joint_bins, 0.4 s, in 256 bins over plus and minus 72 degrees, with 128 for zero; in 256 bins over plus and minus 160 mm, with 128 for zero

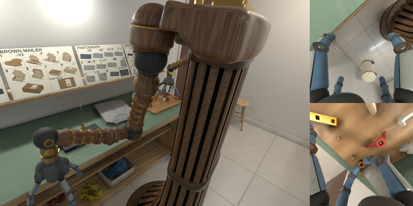R joints 72 78 -123 47 104 -58 -23, 552 -833 37, 0 1 -100, 100 -6 0, 195, tips 0 -149 154, 21 0 180, 0 140 161, -21 0 180. L joints -46 21 114 123 -20 -113 12, 305 548 68, 0 0 -100, 0 -100 0, 195, tips 0 110 179, 110 0 179, 0 -110 179, -110 0 179. Torso joints 472. Base. Camera -283 774 791, 47 -76 -45, -82 -56 10

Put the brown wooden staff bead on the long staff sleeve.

129 129 128 130 128 127 129 255 128 128 128 128 128 128 128 128 128 128 128 128 128 128 128 128 128 128 128 255 128 128 128 128 128 128 128 128 128 128 128 128 128 128 128 128
